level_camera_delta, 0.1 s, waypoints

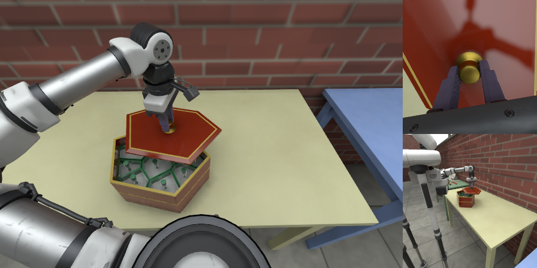R -97 381 363, 0 100 0, -21 0 -98, 27. Base. Head 0 50. Camera 581, 0 76 65, 100 0 0

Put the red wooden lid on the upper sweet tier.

R494503488500501499474 B500500500 E495500
